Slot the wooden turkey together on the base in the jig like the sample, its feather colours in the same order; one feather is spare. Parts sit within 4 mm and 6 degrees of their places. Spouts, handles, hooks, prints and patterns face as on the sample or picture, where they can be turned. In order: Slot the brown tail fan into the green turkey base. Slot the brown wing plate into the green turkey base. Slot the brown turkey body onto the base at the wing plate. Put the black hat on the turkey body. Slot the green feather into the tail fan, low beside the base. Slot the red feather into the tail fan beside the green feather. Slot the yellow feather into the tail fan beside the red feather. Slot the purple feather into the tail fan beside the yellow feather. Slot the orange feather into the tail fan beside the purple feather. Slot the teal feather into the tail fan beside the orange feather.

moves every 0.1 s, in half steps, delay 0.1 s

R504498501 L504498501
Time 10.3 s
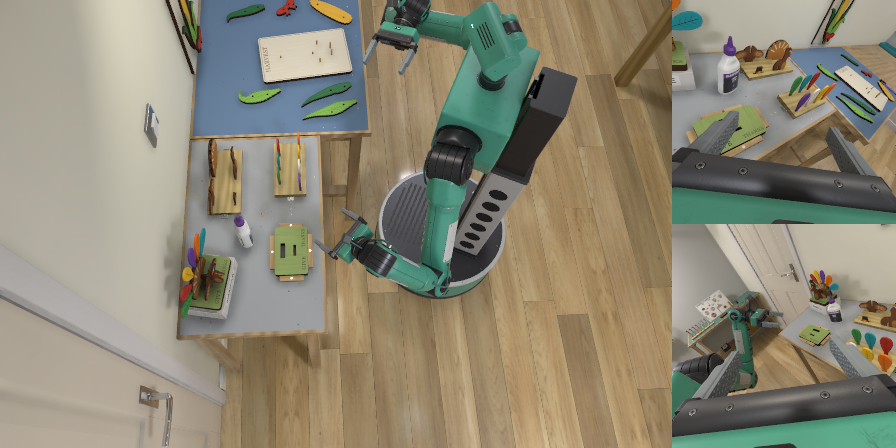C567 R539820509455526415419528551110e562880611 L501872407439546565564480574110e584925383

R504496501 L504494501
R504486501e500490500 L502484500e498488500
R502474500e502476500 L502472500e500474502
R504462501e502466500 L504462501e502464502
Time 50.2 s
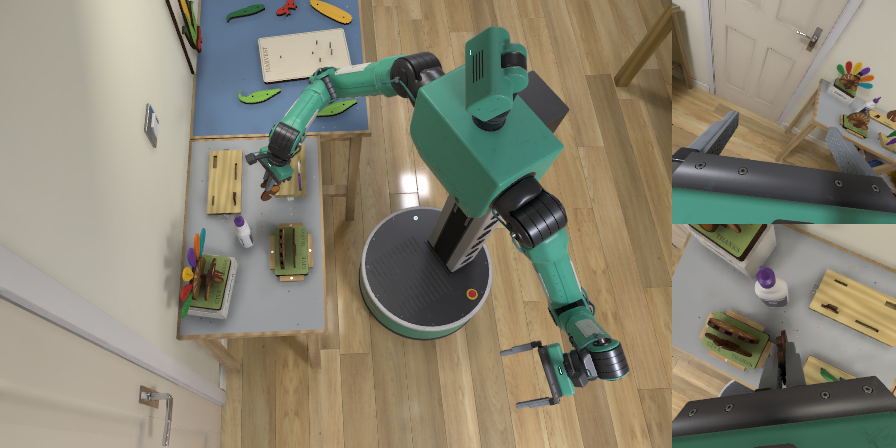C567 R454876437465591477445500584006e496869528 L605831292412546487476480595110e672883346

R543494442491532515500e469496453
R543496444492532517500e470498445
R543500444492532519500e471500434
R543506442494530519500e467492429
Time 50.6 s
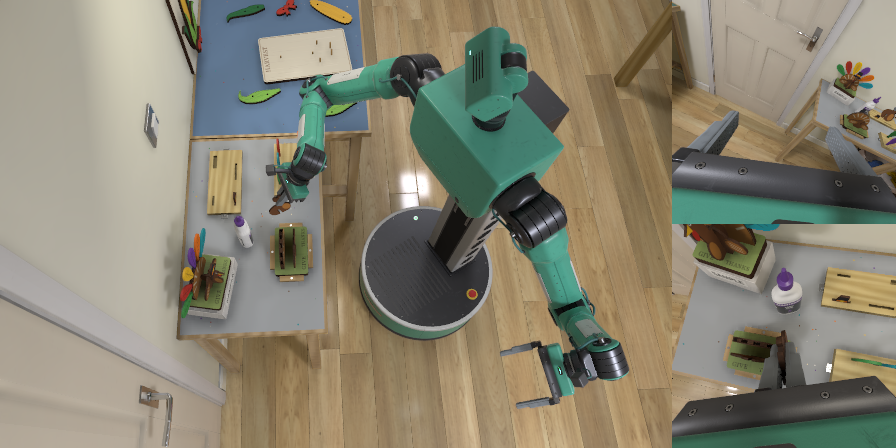C567 R464875424449584483468500595006e490868516 L605831292412546487476480595110e672883346

R541512444494526519500e441456431
R539520450496524518500e421424431
R532528461497522514500e431422426
R525534467497518512500e453440428
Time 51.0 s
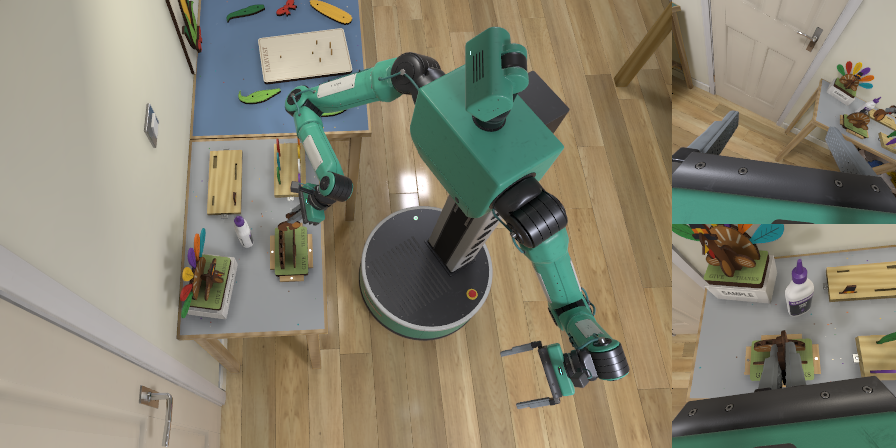C567 R472879412434575492487500599006e476856499 L605831292412546487476480595110e672883346

R518536480499514510500e472462444
R511534491501508506500e485478467
R504524500e495490488
Re498498500
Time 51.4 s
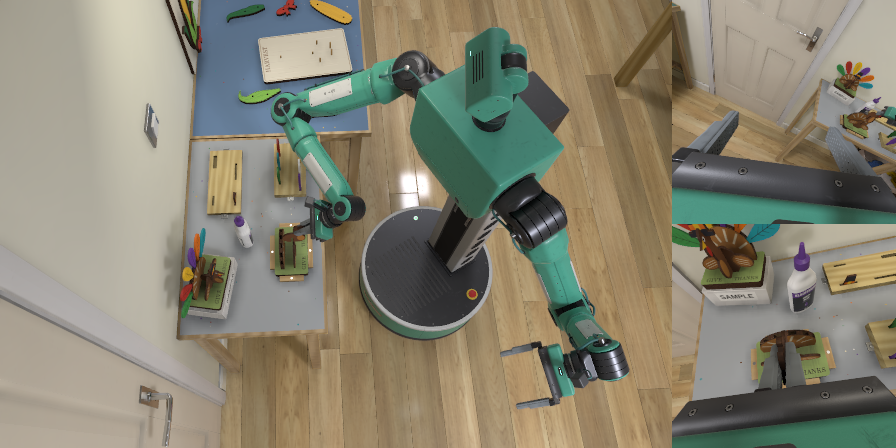C567 R475886407429570497496500600006e472850492 L605831291412546487476480595110e672883346

hold
hold
hold
hold
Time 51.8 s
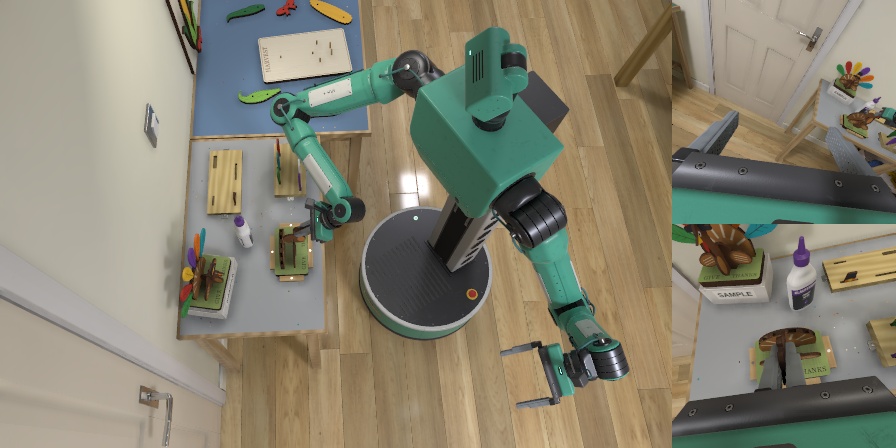C567 R475887407429571497496500600006e472850491 L605831292412546487476480595110e672883346

hold
R500500504
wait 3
R502500502
R504506502e496494498
R504510502e494490497
R502508502498500500500e494490497
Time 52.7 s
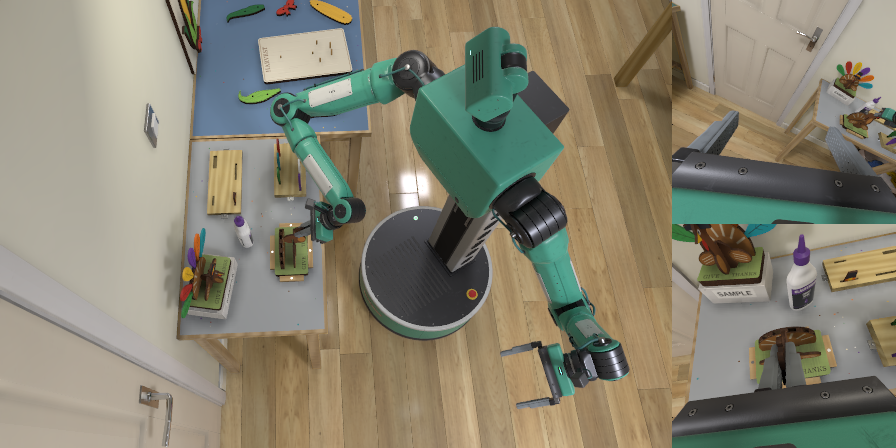C567 R476889407429571497496500600006e471849491 L605831292412546487476480595110e672883346

R500508502e494488497
R500510502e494488497
R500510502e493486495
R502510502e493488495
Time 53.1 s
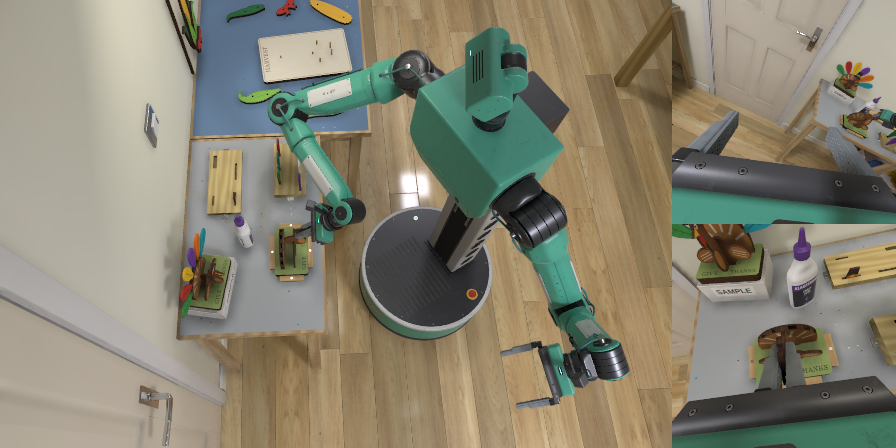C567 R476891407429570497496500600006e470846490 L605831292412546487476480595110e672883346

R500512502e495490494
R500514502e496490496
R500516504e496488496
R500516504e496488496
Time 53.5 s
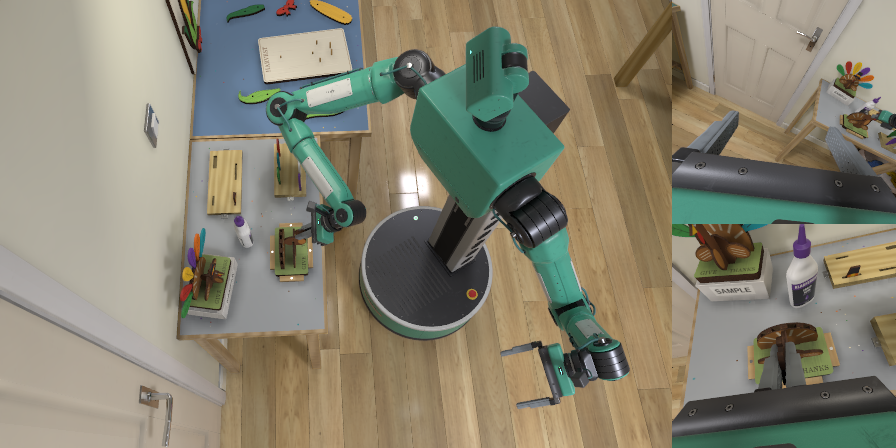C567 R476892407429570497496500600006e469844489 L605831292412546487476480595110e672883346

R500516504e495490494
R500516502e495490494
R500516502e495488492
R500516502e495488492
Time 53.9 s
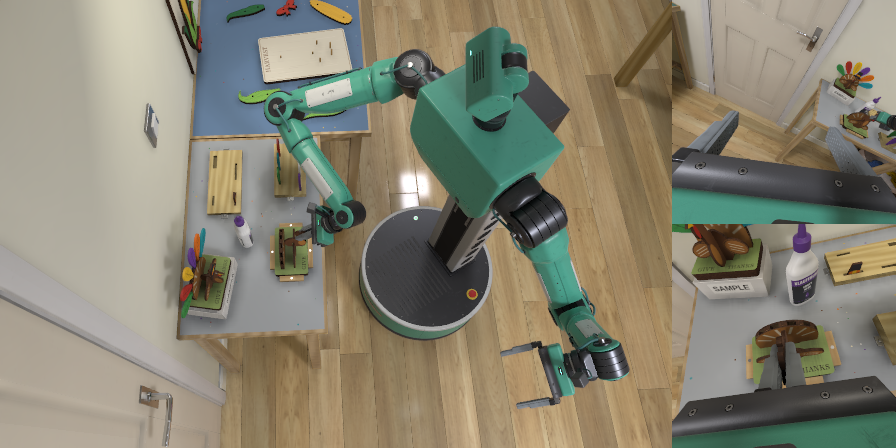C567 R476895407429570497496500600006e467841487 L605831292412546487476480595110e672883346

R500516502e495490494
R500516502e497492494
R500516502e497490492
R500516502e495488492
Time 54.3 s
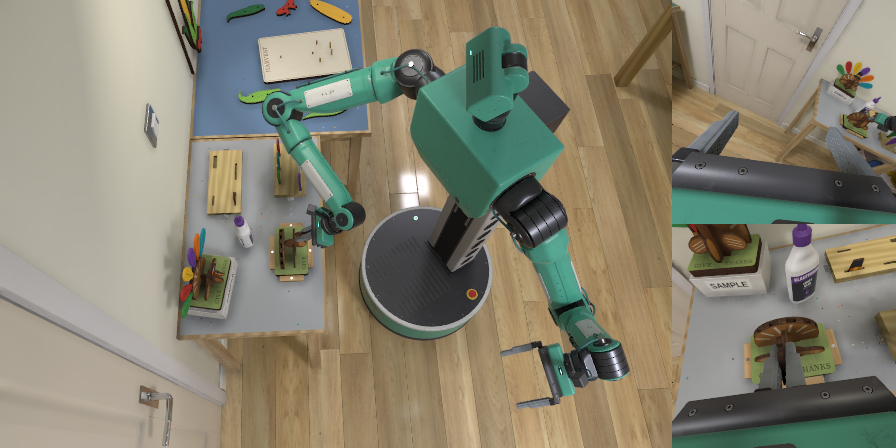C567 R476898407429570497496500600006e466838485 L605831292412546487476480595110e672883346

R500516502e495488492
R500516504e497490492
R500514502e497490492
R500516502e497490490
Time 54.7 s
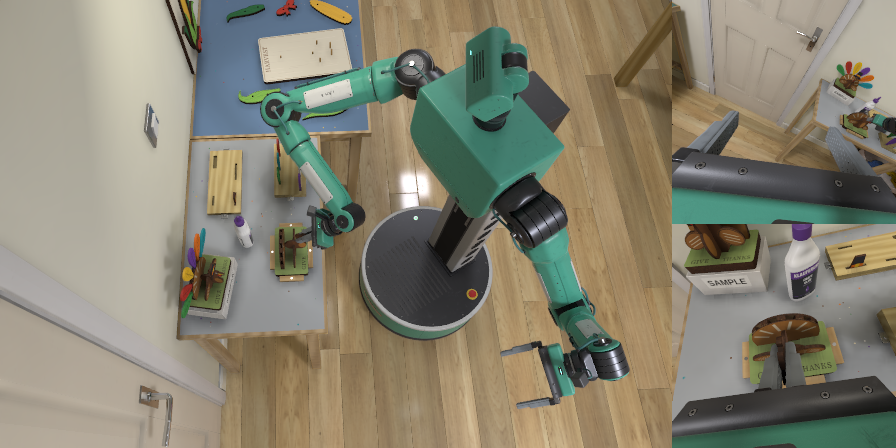C567 R476900407429570497496500600006e466836483 L605831292412546487476480595110e672883346

R500516502e497490490
R500516502e497490490
R500516502e497490490
R500518502e499492490
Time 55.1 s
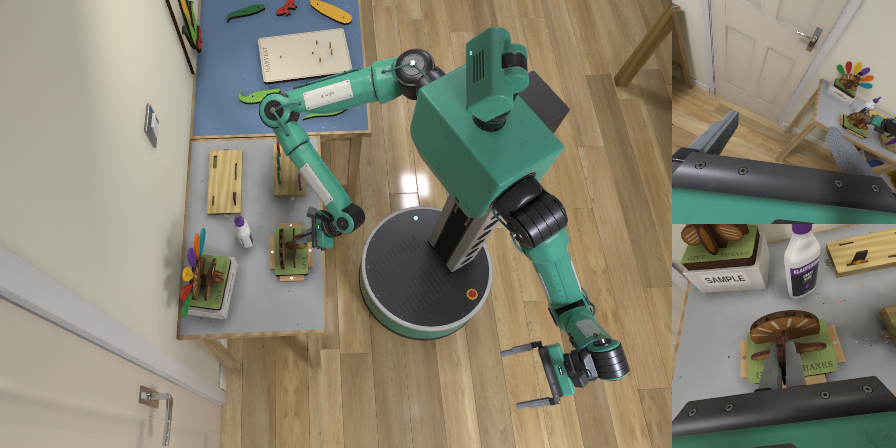C567 R476902407429570497496500600006e465834481 L605831292412546487476480595110e672883346

R500516502e499490490
R498516502e497488490
R498516502e497492494
R498516502500500496500
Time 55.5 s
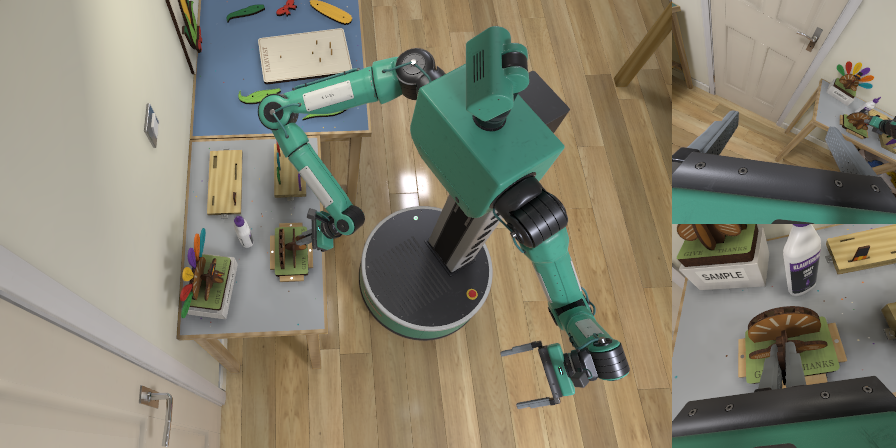C567 R476905407429570497496500600006e464831478 L605831292412546487476480595110e672883346

R498516502
R498518502
R496522502500498496500
hold
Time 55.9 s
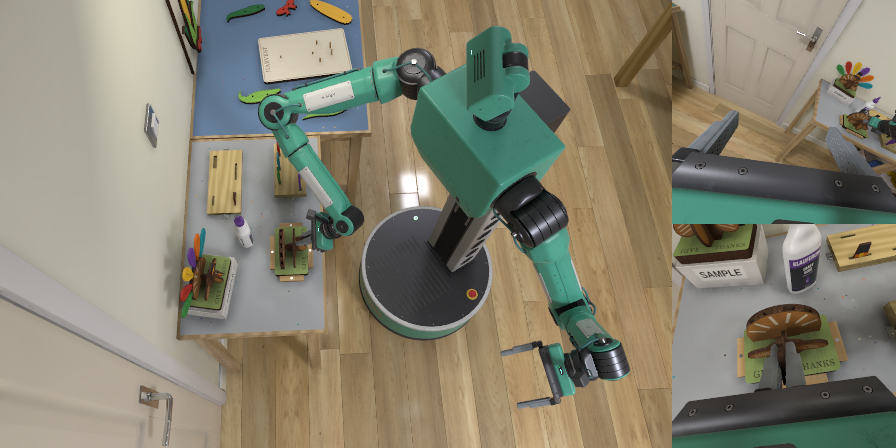C567 R476906407429571497496500600006e464831478 L605831292412546487476480595110e672883346

hold
hold
R498510504500500498500
R500498504500500502510e497486488
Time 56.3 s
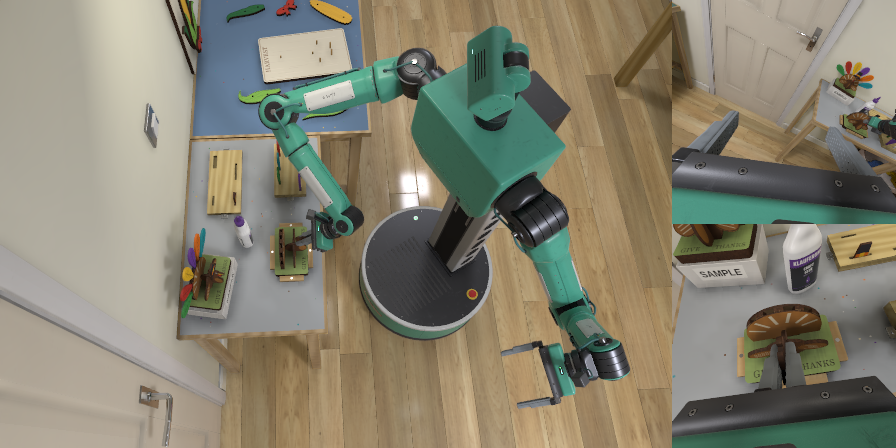C567 R476906407430571497496500600006e464831478 L605831292412546487476480595110e672883346

R500496504e497484486
Re498492496
hold
R506494503
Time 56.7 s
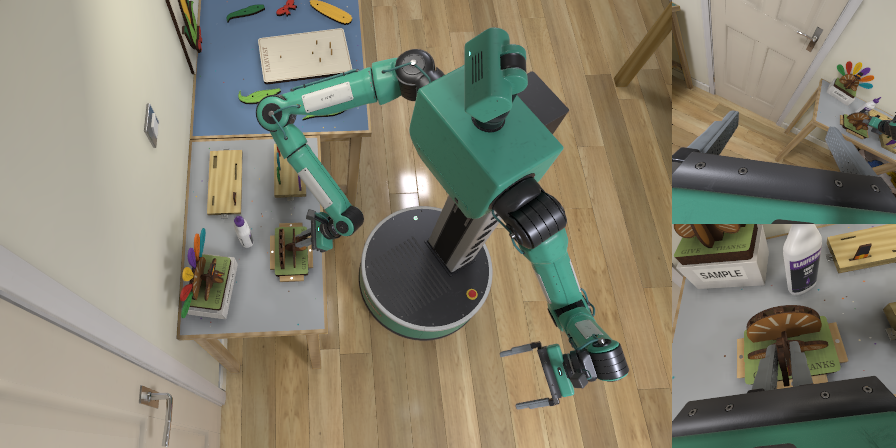C567 R476905407429570497496500600016e464829477 L605831292412546487476480595110e672883346

R518482502
R532468503e496476478
R537458506500498500500e493458473
R535456511500496498500e495466486
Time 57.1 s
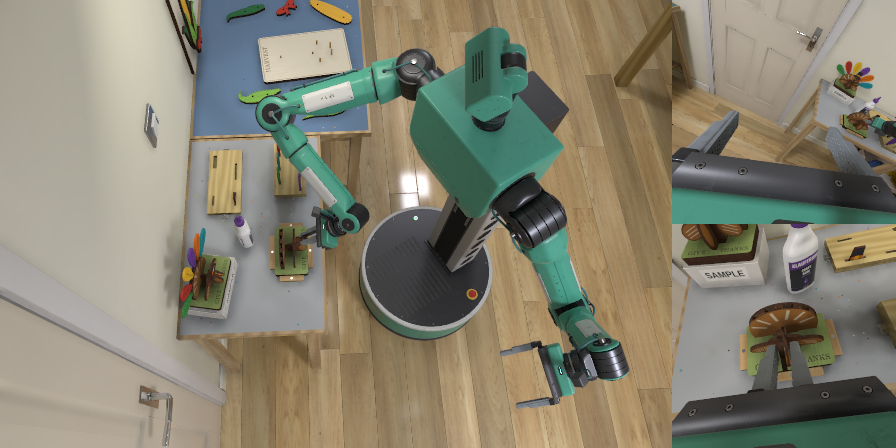C567 R481899407429570496495500600016e463824473 L605831292412546487476480595110e672883346

R522462524499492494500e490470521
R506470540499486490500e485464556
R489474555500480484500
R476478565502476482500e492458627
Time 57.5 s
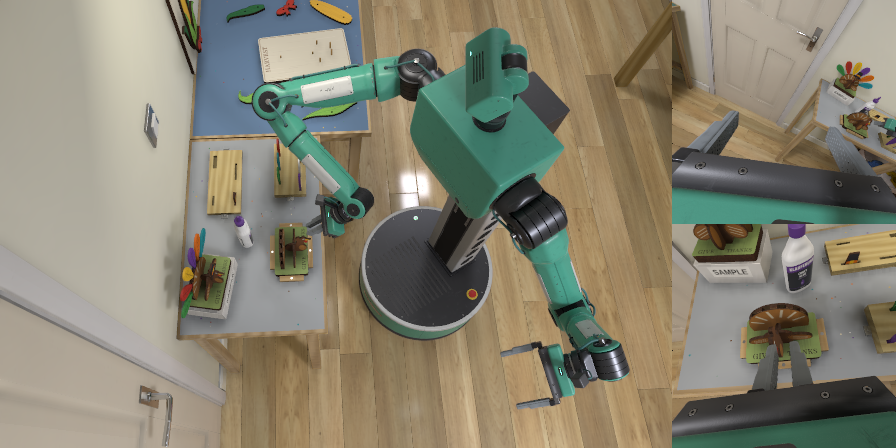C567 R484893413434575490487501599016e461819479 L605831292412546487476480595110e672883346

R468486567504472482500
R462492564504468482509
R460498560504468482500
R459504558504468483500
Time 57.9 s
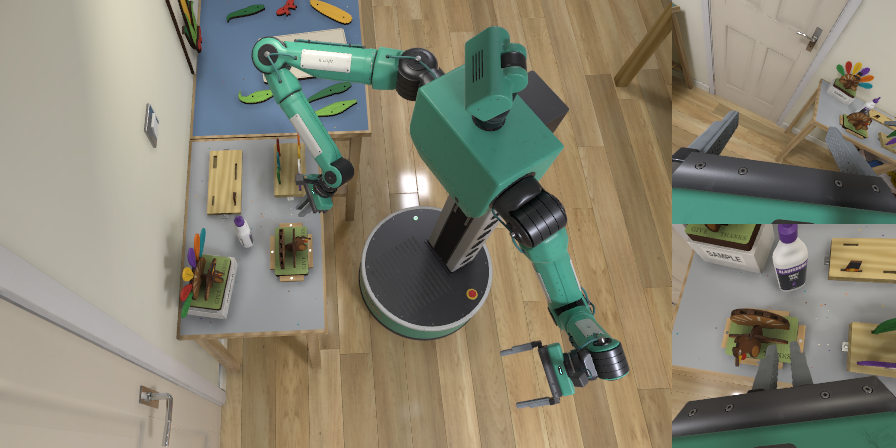C567 R476890427449583480465501594024e462808509 L605831292412546487476480595110e672883346

R455506555505466487500e544480618
R453510553505466489500e549496608
R451512551505464491500e549502592
R451514549504462496500e546498576
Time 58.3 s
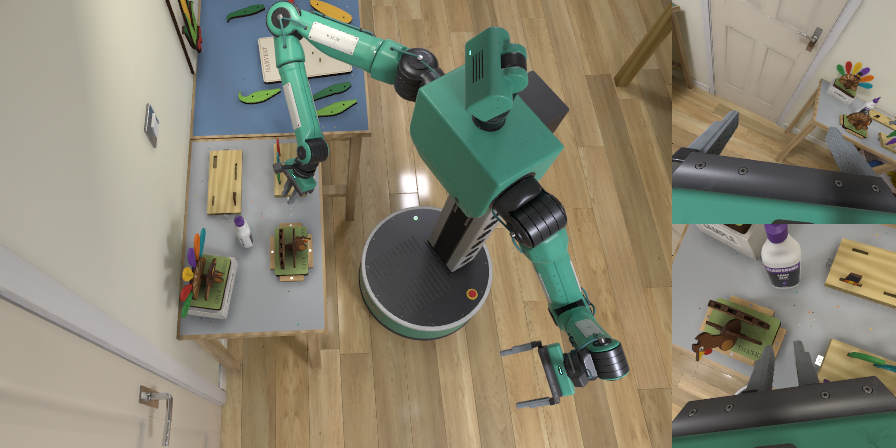C567 R466892439463588472442502582025e471804536 L605831292412546487476480595110e672883346

R450514547500462500500e547506568
R450516545496464502500
R450518541494464505500
R449518537493464507500
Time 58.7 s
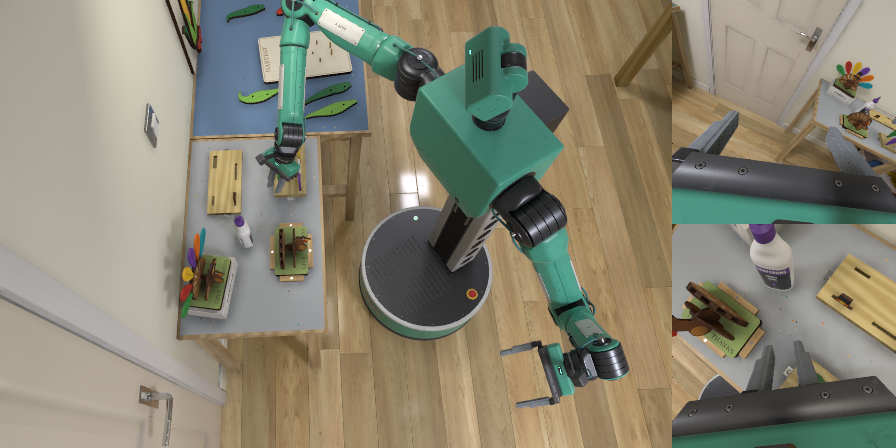C567 R454896449472588462422503562025e481804551 L605831292412546487476480595110e672883346

R451518535489464507500e527506530
R453518533485466508500
R459518530485472508500
R464514522487476507500
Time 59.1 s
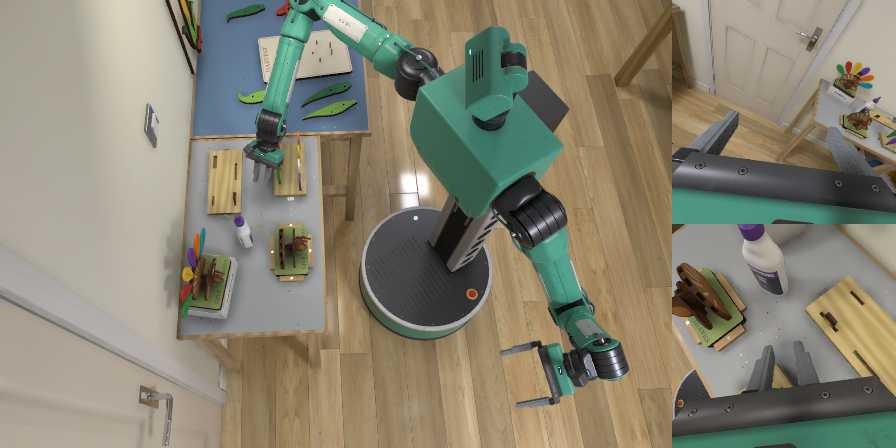C567 R442901458480581446408503538025e487805558 L605831292412546487476480595110e672883346

R468516519486476505500e504520502
R467516515484478506500e504530502
R467518515484480506500e502534498
R463520514482478506500
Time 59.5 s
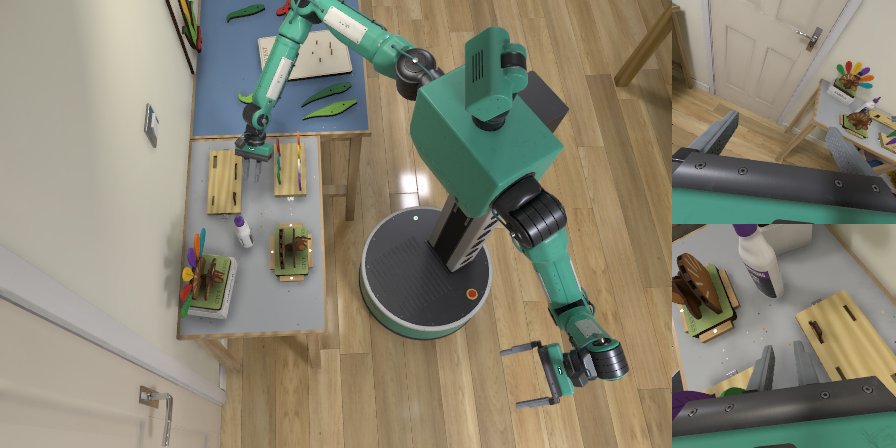C567 R434904461485575436403502525025e488809558 L605831292412546487476480595110e672883346

R455528512478474504500
R450534505476472504500
R453538497478476506500
R465536489482482504500
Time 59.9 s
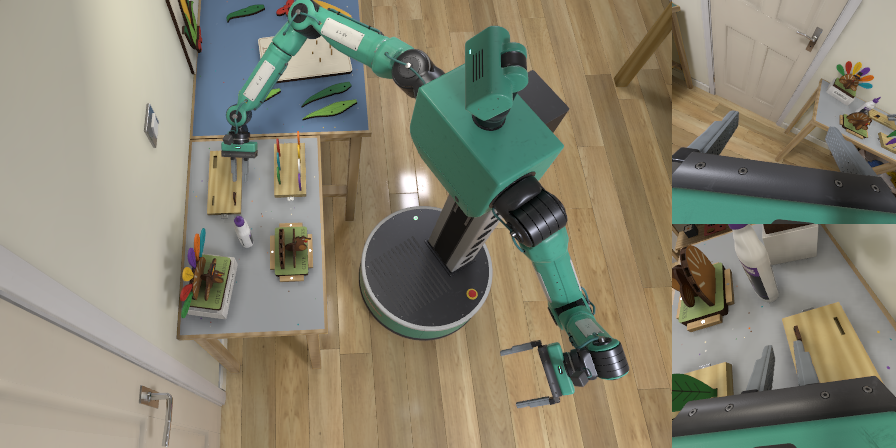C567 R423913463498563422400501504025e484823551 L605831292412546487476480595110e672883346

R478530482486486503500
R490522481492492503500
R499510488
R502500498500500500500
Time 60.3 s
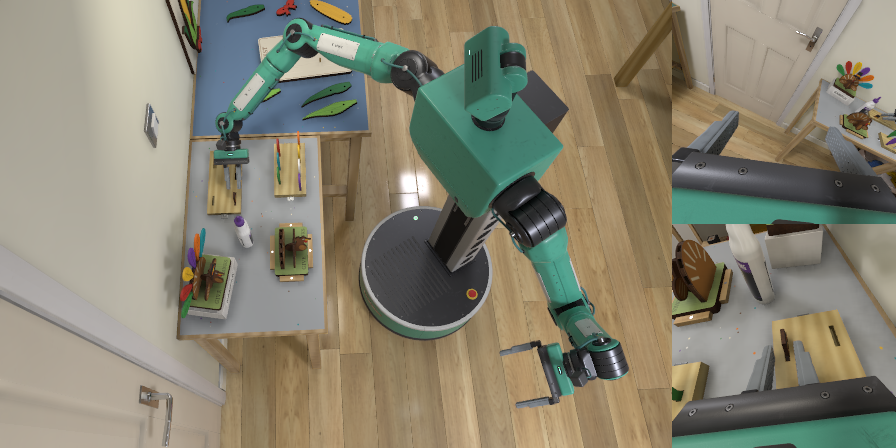C567 R419918460503558418400500497025e482830545 L605831292412546487476480595110e672883346

hold
hold
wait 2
R502498498
hold
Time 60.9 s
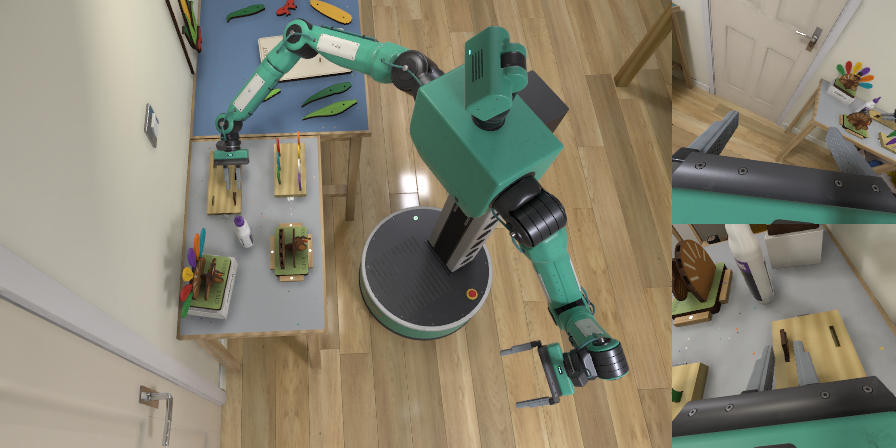C567 R419918460503558418400500497025e481831544 L605831292412546487476480595110e672883346

hold
hold
R503504488500498502500
R501510474
R501514472
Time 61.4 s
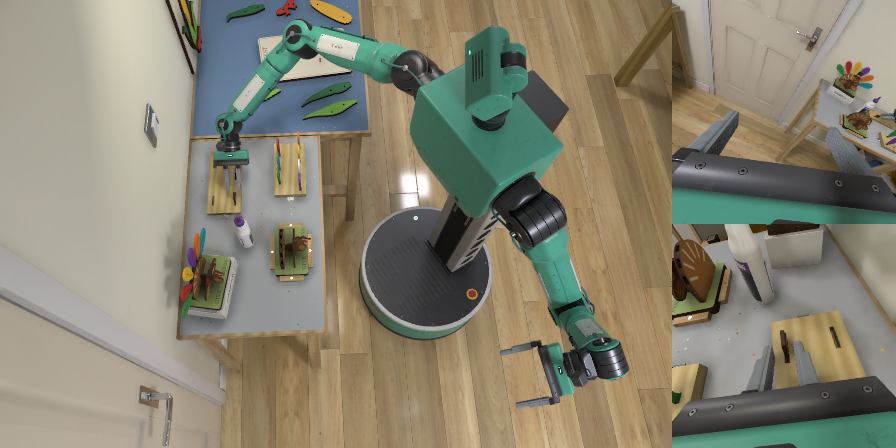C567 R419919458503558418400500496025e480832542 L605831292412546487476480595110e672883346

R502514478
R505508487
hold
hold
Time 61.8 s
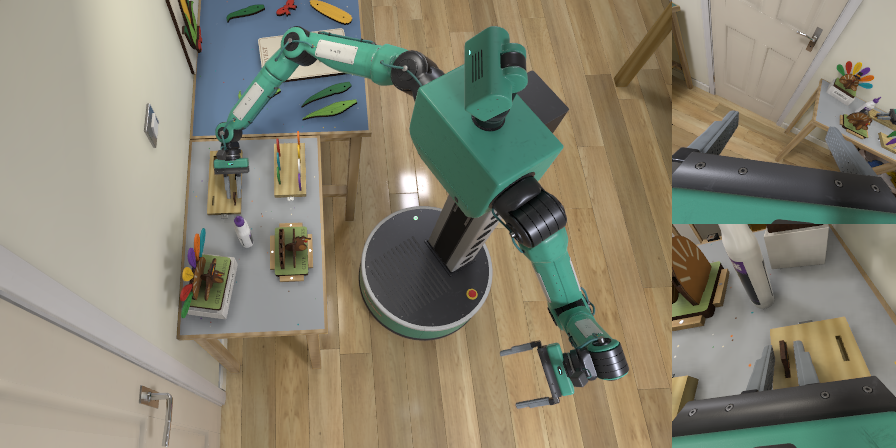C567 R420922453503558419400500496025e480834540 L605831292412546487476480595110e672883346

R500498500500500500475
hold
R502498500
hold
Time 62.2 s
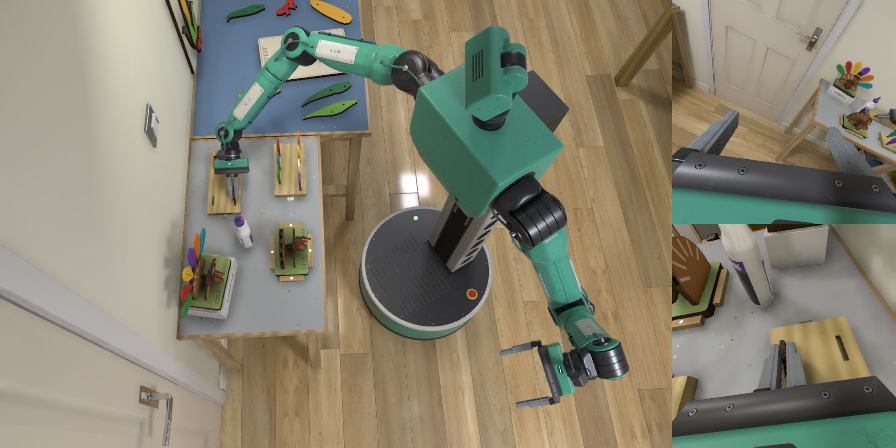C567 R419922453503558419400500496005e480834540 L605831292412546487476480595110e672883346

hold
hold
R502476500
R504452500
R510432495
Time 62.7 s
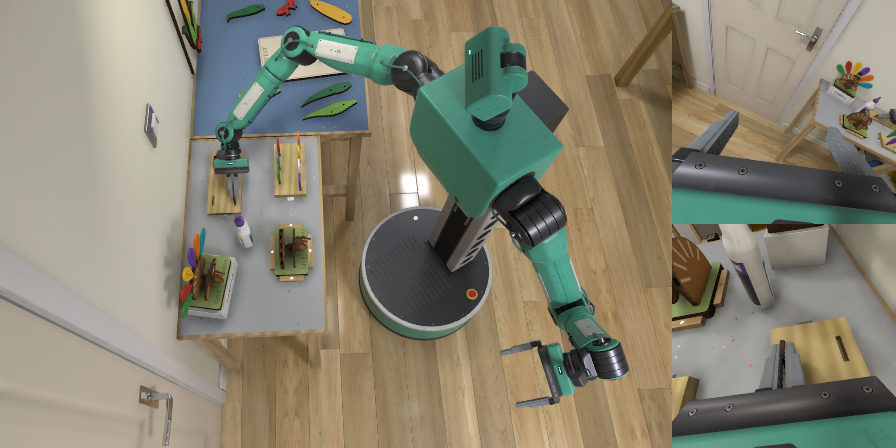C567 R419920453503558419400500496005e480833541 L605831292412546487476480595110e672883346

R519420486
R534418475
R549422463e507454525
R558430454e508458523
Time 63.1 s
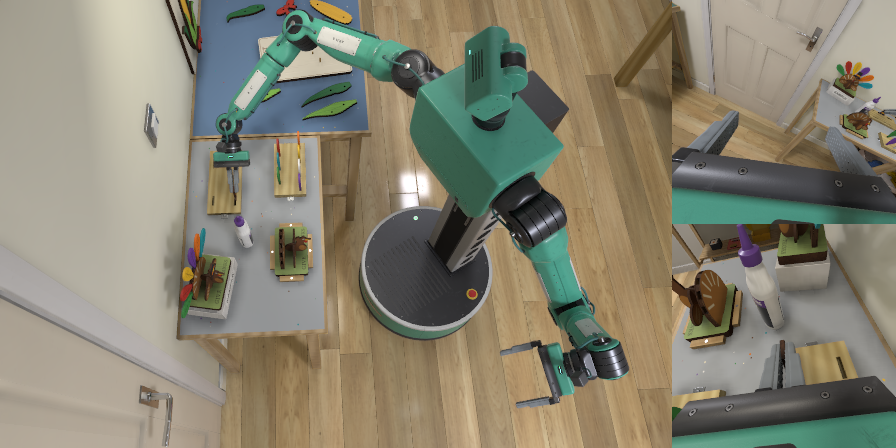C567 R423904450503558419400499496005e482823548 L605831292412546487476480595110e672883346

R563436450e506468516
R569442447e503474510
R571446447e501474506
R571450445e496480498
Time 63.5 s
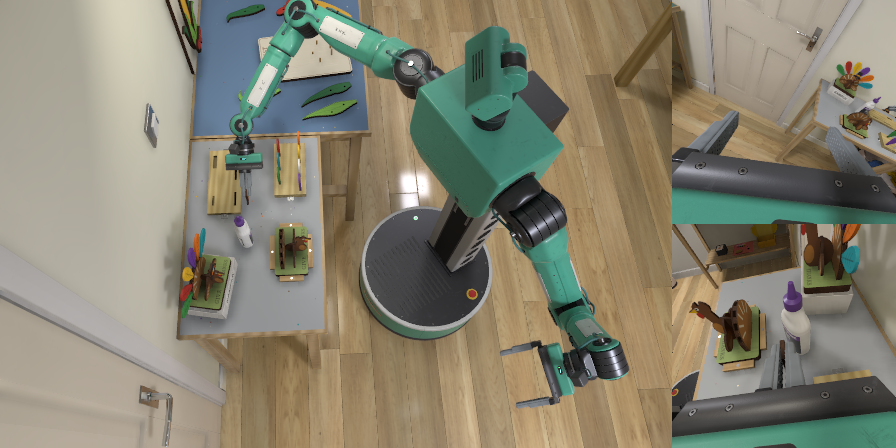C567 R437890439503558419400499496005e483815552 L605831292412546487476480595110e672883346

R573452445e494478497
R575458442e487478487
R575464440e480476478
R577478440e468466461
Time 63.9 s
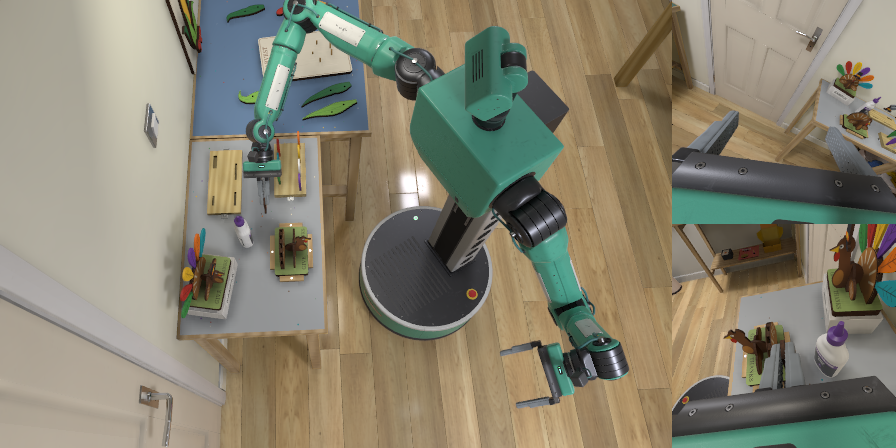C567 R453880427503557418400499496005e482810551 L605831292412546487476480595110e672883346

R577488440e456452442
R561500450498500498500e455440432 Le500498498
R547508463
R537512472e458414400
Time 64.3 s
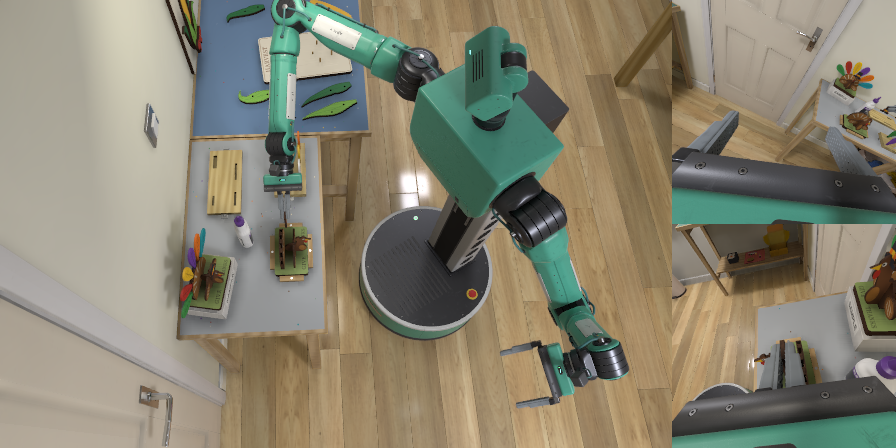C567 R468877414504556417400500495005e473799539 L605831292412546487476480595110e672883346

R534514477e467436411
R530524477e475478432
R526532481e481508450
R519534490e488526477
